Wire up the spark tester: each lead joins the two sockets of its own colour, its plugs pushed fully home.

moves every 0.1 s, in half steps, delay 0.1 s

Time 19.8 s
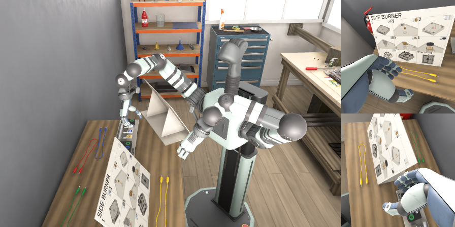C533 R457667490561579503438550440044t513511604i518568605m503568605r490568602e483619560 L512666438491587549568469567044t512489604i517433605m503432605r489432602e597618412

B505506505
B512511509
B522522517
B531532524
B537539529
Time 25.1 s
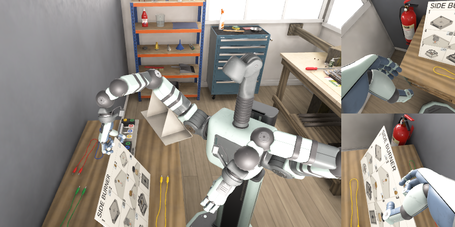C533 R442661440554584497431542441026t513512591i513565591m505537563r491534556e478617503 L526666381483587546554469578044t512489604i517433605m503432605r489432602e615618369

R425498576498524512500t501509500i500495500
R427506576498526510500t500504500i500499500
R427512576496526509500t499497500i500498499m500500499r500500499
R425518576496524511500t499494500i500498500m501500500
R428524572496524511500t500498500
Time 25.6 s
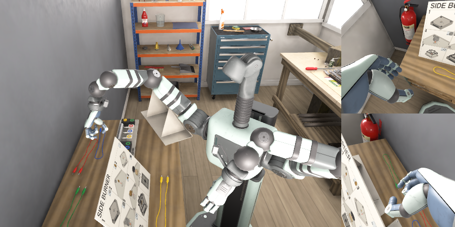C533 R420663460543588482415533458015t513520590i514557591m505537562r491534555e477620512 L526666381483587547554469578044t512489604i517433605m503432605r489432602e615618369

R430532570496526509500t501504500
R432540569498526510500m499500500r500500501
R435548567498524512500t501504500m499500500e477546526
R438554562496524511500t500502499i500496499m500500499r501500500
R442562560496526509500t500499500i500499500m501500500
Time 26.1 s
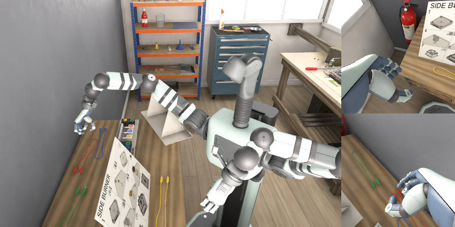C533 R400674479529591471405524479011t514522591i514556592m505537562r491534556e473629519 L526666381483587547554469578044t512489604i517433605m503432605r489432602e615618369

R447568555496526509500t500500499i500499500m500500501
R450576552496526511500t500501500i500501500m500500501
R455580547496524511500i500501500r499500500
R457586543496526511500
R462588540496526511500
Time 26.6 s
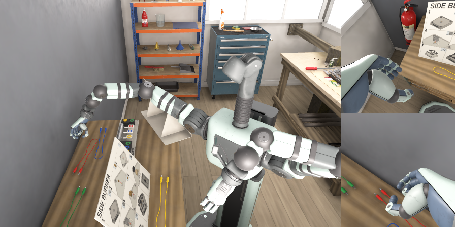C533 R384695493513592462401514501010t514523590i515555591m506537563r492534555e469644528 L526666381483587546554469578044t512489604i517433605m503432605r489432602e615618369

R465592536498526512500
R468592529498524510500
R469596525496524509500
R474592518496526511500
R482582511496526511500
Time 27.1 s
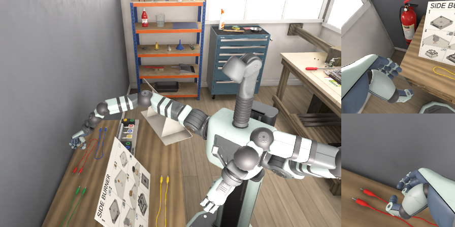C533 R374721501495591458403506524010t514524590i515555591m506537563r491534555e467659532 L526666381483587546554469578044t512489604i517433605m503432605r489432602e615618369

R487562504496522511500
R492546497496518509500
R499526494497512506500
R503510496
hold
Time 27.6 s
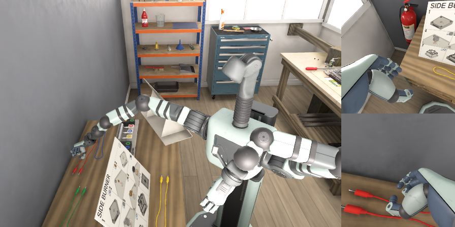C533 R370735501482589457408500540010t514524590i515555591m506537563r491534555e465664529 L526666381483587546554469578044t512489604i517433605m503432605r489432602e615618369

hold
hold
hold
R504496501
R504494501
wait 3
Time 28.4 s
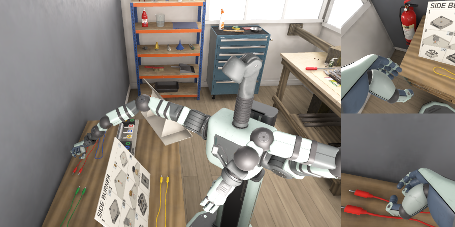C533 R370735502482589457408500540010t514524590i515555591m506537563r491534555e465664529 L526666381483587546554469578044t512489604i517433605m503432605r489432602e615618369

R504502489500490500500
R504506476500480500500
R503508470502474500500
R502506470502474500500
R503506472500476500500
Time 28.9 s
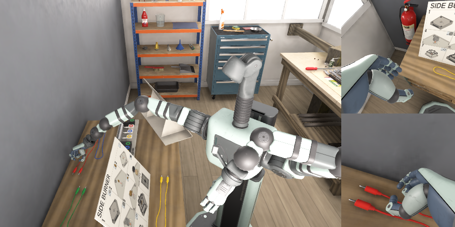C533 R370737497488589456403500526010t514524590i515555591m506537563r491534555e463664527 L526666381483587546554469578044t512489604i517433605m503432605r489432602e615618369

R503508474500478502500
R504516480500486502500
R503522486
R503522494
R502518500500500500500
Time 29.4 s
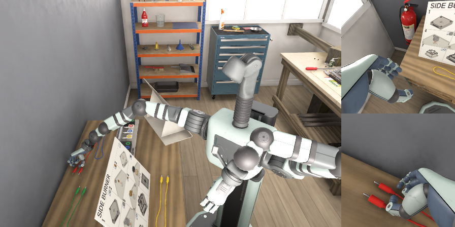C533 R370742491494589455401500513010t514524590i515555591m506537563r491534555e461666522 L526666381483587546554469578044t512489604i517433605m503432605r489432602e615618369

R502510500
hold
Rt500500501
hold
hold
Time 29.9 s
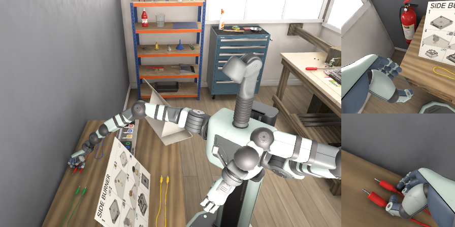C533 R370744491494589455401500513010t514524590i515555591m506537563r491534555e460667520 L526666381483587546554469578044t512489604i517433605m503432605r489432602e615618369

R504504501
R504508501
hold
Rt499499501
hold
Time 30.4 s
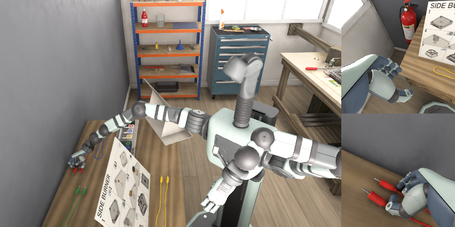C533 R370744491494589454401500513009t515524590i515555591m506537563r491534555e460668520 L526666381483587546554469578044t512489604i517433605m503432605r489432602e615618369

hold
R501504494t499501501i500499501
R498504487t499504501i500496501
R498504487i500495500
R499504492i500495500
Rt500502500i501495500
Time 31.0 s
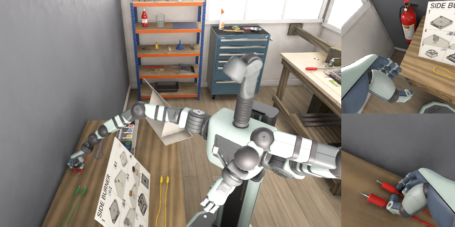C533 R370744490494589455401500513005t514527590i515551592m506537563r491534555e459668518 L526666381483587546554469578044t512489604i517433605m503432605r489432602e614618369

R502502498t500502500i500495500
R502496498i501495500
R502484500t500503501i501495500
R504462501t500501499i500497498m500500499
R504442501t501508496i501492495m500500498r500500498
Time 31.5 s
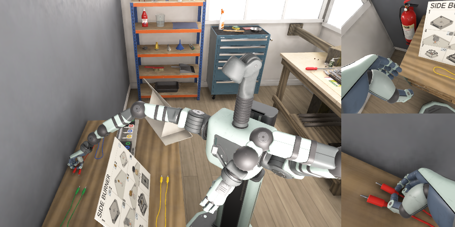C533 R369742489494589455401500513001t514528591i516545593m506537563r491534555e460667518 L526666381483587546554469578044t512489604i517433605m503432605r489432602e615618369

R506426499t502513493i503488492m500500497
R506420501t502514493i503488492r500500497
R508432501i503487492m500500497
R510452502t502514492r500500498
R508476501i503487491m500500497r500500498
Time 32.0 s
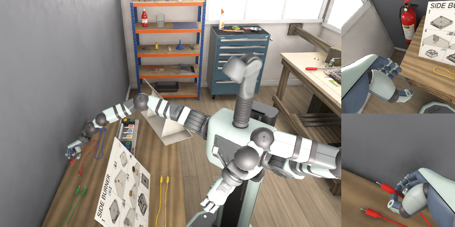C533 R370725489494589455401500513000t514528591i516545592m506537559r491534552e463659524 L526666381483587546554469578044t512489604i517433605m503432605r489432602e615618369

R506490501r500500498
hold
Rm500500497r500501498
hold
hold
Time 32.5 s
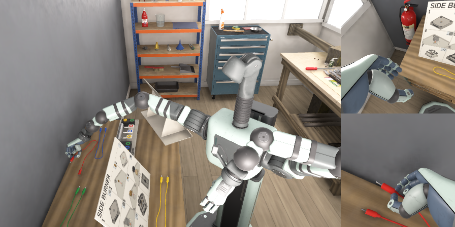C533 R370723489494589455401500513000t515528591i516545592m506537555r491534549e464657526 L526666381483587546554469578044t512489604i517433605m503432605r489432602e615618369

Rm500501498r500501498
hold
R502496500e498492491
Re497482485
Re495478481
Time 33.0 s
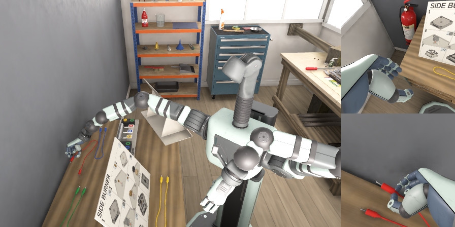C533 R370723490494589455401500513001t515528591i516545592m506538553r491536547e464657525 L526666381483587546554469578044t512489604i517433605m503432605r489432602e615618369

Re496476477
Re495478475
Re493480472
Re493482470
Re493486470
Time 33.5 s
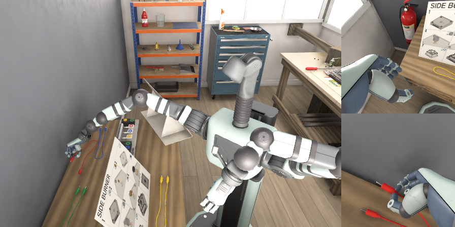C533 R370723490494589455401500513001t515528591i516545592m506538553r491536547e463650520 L526666381483587546554469578044t512489604i517433605m503432605r489432602e615618368

Re494488468
Re492490466
R502494498e490494466
R504478499e498486477
R508456501e508472491
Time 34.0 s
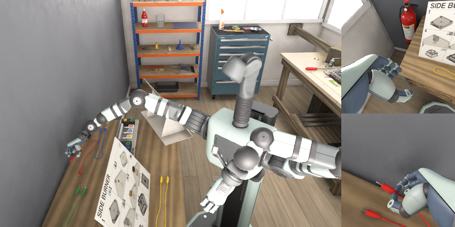C533 R370722490494589455401500514001t515528591i516545592m506538553r491536547e461647511 L526666381483587546554469578044t512489604i517433605m503432605r489432602e615618368

R516430501508496501500
R526408503522492504500
R538400503535488509500
R550404505547486511500
R561416509551486509500
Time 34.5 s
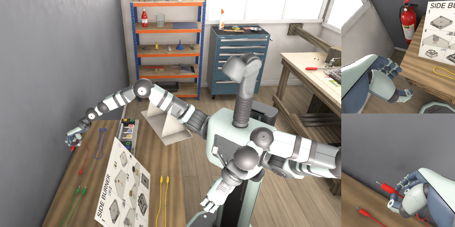C533 R376702491492596472400494506001t515528591i516545592m506538553r491536547e468629506 L526666381483587546554469578044t512489604i517433605m503432605r489432602e615618368

R574428516553484510500
R586444520551484509500
R596456522553484510500
R600472521553484510500
R602486519553486510500
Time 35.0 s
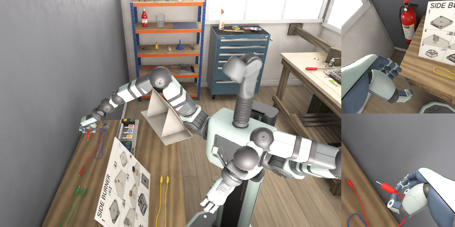C533 R398686497483597519402485486001t515528591i516545592m506538553r491536547e488608488 L526666381483587546554469578044t512489604i517433605m503432605r489432602e615618369

R602504519551486507500
R600518521551486507500
R592540521551484509500
R584562520551484509500
R565578514549486509500
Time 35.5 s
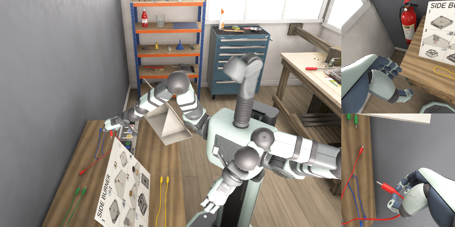C533 R423690504469575558407488465001t515528591i516545592m506538553r491536547e505604467 L526666381483587547554469578044t512489604i517433605m503432605r489432602e614618369

R543586508547488509500e442608386
R528586503542488506500e440644385
R518582501533488506500e451668391
R514570503524492504500e464652428
R508552501512496502500e475596471
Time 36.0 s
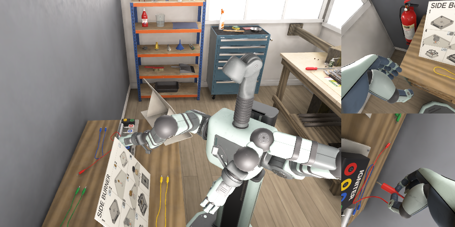C533 R432712506457546577413499452001t515528591i516545592m506538553r491536547e493636438 L526666380483587547554469578044t512489604i517433605m503432605r489432602e615618368

R503532505e480546496
R501514504e489516502
Re498500502
hold
hold
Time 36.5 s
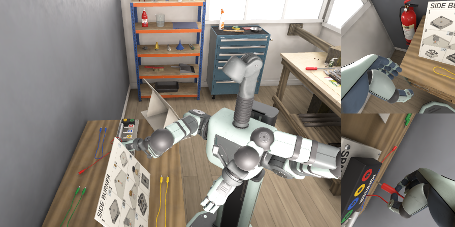C533 R433717506456543578413500451001t515528591i516545592m506538553r491536547e489649435 L526666381483587546554469578044t512489604i517433605m503432605r489432602e615618369

hold
R502500502
hold
R500500502
R500500502
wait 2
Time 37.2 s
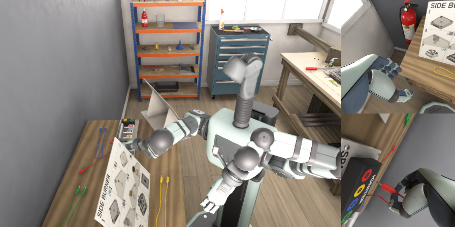C533 R432717506456543579413500451001t515528591i516545592m506538553r491536547e489649435 L526666380483587547554469578044t512489604i517433605m503432605r489432602e615618369

R508506499498500500500
R513512498496500499500t501514493i503486490r500501500
R515514497496500499500e501516494
R513514494496500499500e496508501
R509514498e493510503
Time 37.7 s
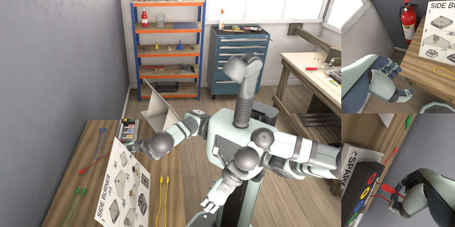C533 R434720505456545577413499451001t514528591i516545592m506538553r491537547e489652434 L526666380483587547554469578044t512489604i517433605m503432605r489432602e615618369

R504514501e491512502
R502512502e491510502
R502508502
R502508502
hold
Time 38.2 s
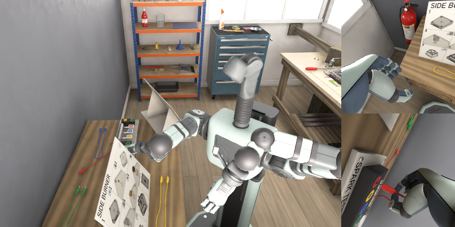C533 R435722505456545577413498451000t513529591i516544592m506538553r491537547e487654434 L526666380483587547554469578044t512489604i517433605m503432605r489432602e615618369

hold
hold
R504498503
R504490503
Rt503514492
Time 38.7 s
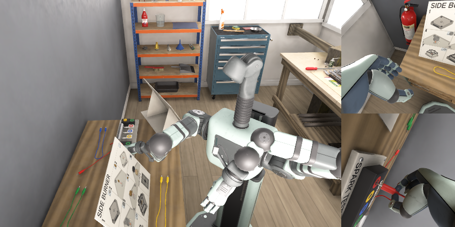C533 R435722505456546577413499451000t513529591i516543592m506538553r491537547e487654435 L526666380483587547554469578044t512489604i517433605m503432605r489432602e615618369

R502494502t503513493i502489493
hold
hold
R501500504502500513500e501548484
R501500506502500525500i502488492e502594478
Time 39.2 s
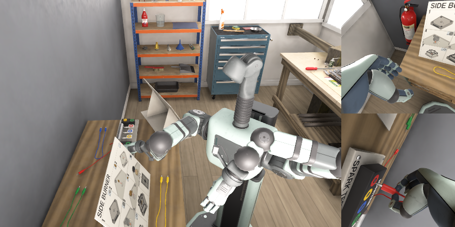C533 R435721505455545577413498451000t513529591i516543592m506538553r491537547e487652435 L526666380483587547554469578044t512489604i517433605m503432605r489432602e615618369

R500502502503500529500t503514492
R500502500503500527500
R502506502501500516500
R502510502
R502510502500500502500
